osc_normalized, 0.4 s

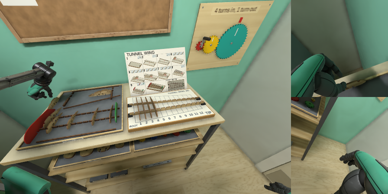R 301 -432 711, 0 0 -100, 100 0 0, 96, tips 15 -12 123, 21 106 124, 4 106 125, -13 107 122, -28 104 102. L 445 750 931, 18 21 -96, 53 -85 -8, 4, tips 15 -33 124, 15 -61 125, 7 -43 74, -10 -40 66, -21 -39 59. Base. Head 15 30. Camera 155 24 1281, 74 23 -63, 26 -96 -4

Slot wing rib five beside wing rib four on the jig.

[0.000, 0.000, 0.000, 0.000, 0.000, 0.000, -1.00, 0.000, 0.000, 0.000, 0.000, 0.000, 0.000, 0.000, 0.000, 0.000, 0.000, 0.000, 0.000, 0.000, 0.000, 0.000, -0.013, -0.016, -0.195, -0.007, 0.027, 0.002, 0.90, 0.000, 0.000, 0.000, 0.000, 0.000, 0.000, 0.000, 0.000, 0.000, 0.000, 0.000, 0.000, 0.000, 0.000, 0.000, 0.000, 0.000, 0.000, 0.000, 0.000]
